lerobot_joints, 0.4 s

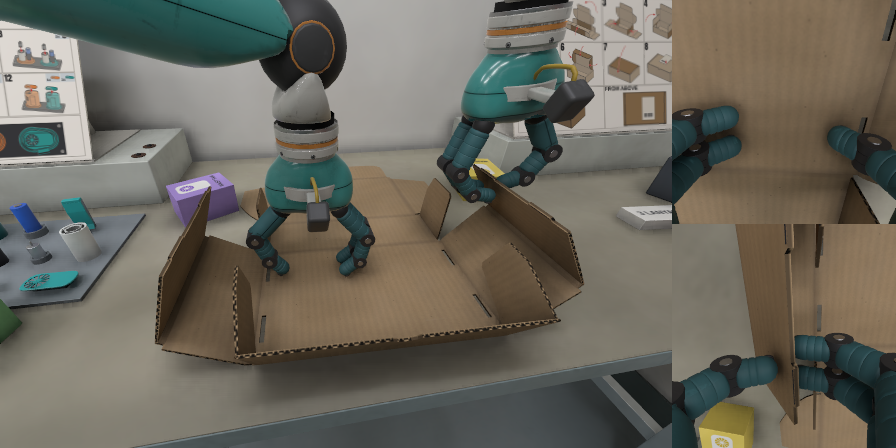R joints 97 52 -94 93 92 -76 -36, 496 -181 98, 2 -12 -99, -11 99 -13, 8, tips 0 -13 126, 12 12 133, -12 12 133. L joints 86 31 -85 83 82 -74 -12, 469 28 12, 1 0 -100, -13 99 0, 60, tips 0 39 137, 12 -38 138, -12 -38 138. Torso joints 479. Base. Head 0 33. Camera 196 0 252, 84 0 -55, 0 -100 0
{"right_j1.pos": 97.4, "right_j2.pos": 51.9, "right_j3.pos": -94.0, "right_j4.pos": 92.8, "right_j5.pos": 92.3, "right_j6.pos": -76.0, "right_j7.pos": -36.1, "right_grip.pos": 6, "right_thumb_x.pos": 0.0, "right_thumb_y.pos": -12.9, "right_thumb_z.pos": 126.4, "right_index_x.pos": 11.5, "right_index_y.pos": 11.5, "right_index_z.pos": 132.7, "right_middle_x.pos": -11.5, "right_middle_y.pos": 12.0, "right_middle_z.pos": 132.7, "left_j1.pos": 85.7, "left_j2.pos": 30.5, "left_j3.pos": -85.0, "left_j4.pos": 82.8, "left_j5.pos": 82.1, "left_j6.pos": -74.1, "left_j7.pos": -11.7, "left_grip.pos": 47, "left_thumb_x.pos": 0.0, "left_thumb_y.pos": 38.8, "left_thumb_z.pos": 137.2, "left_index_x.pos": 11.5, "left_index_y.pos": -38.3, "left_index_z.pos": 138.4, "left_middle_x.pos": -11.5, "left_middle_y.pos": -37.5, "left_middle_z.pos": 138.4, "t1.pos": 478.5, "forward.pos": 0.0, "left.pos": 0.0, "turn_left.pos": 0.0, "pan.pos": 0.0, "tilt.pos": 33.2}

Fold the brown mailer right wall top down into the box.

{"right_j1.pos": 98.7, "right_j2.pos": 57.8, "right_j3.pos": -93.0, "right_j4.pos": 93.5, "right_j5.pos": 96.3, "right_j6.pos": -75.8, "right_j7.pos": -41.8, "right_grip.pos": 49, "right_thumb_x.pos": 0.0, "right_thumb_y.pos": -40.4, "right_thumb_z.pos": 142.5, "right_index_x.pos": 11.5, "right_index_y.pos": 44.2, "right_index_z.pos": 146.8, "right_middle_x.pos": -11.5, "right_middle_y.pos": 44.0, "right_middle_z.pos": 146.8, "left_j1.pos": 85.2, "left_j2.pos": 30.5, "left_j3.pos": -85.4, "left_j4.pos": 82.8, "left_j5.pos": 81.5, "left_j6.pos": -73.5, "left_j7.pos": -11.7, "left_grip.pos": 46, "left_thumb_x.pos": 0.0, "left_thumb_y.pos": 37.4, "left_thumb_z.pos": 137.9, "left_index_x.pos": 11.5, "left_index_y.pos": -37.7, "left_index_z.pos": 140.4, "left_middle_x.pos": -11.5, "left_middle_y.pos": -38.5, "left_middle_z.pos": 138.4, "t1.pos": 477.5, "forward.pos": -0.1, "left.pos": -0.1, "turn_left.pos": 0.0, "pan.pos": 0.0, "tilt.pos": 33.1}
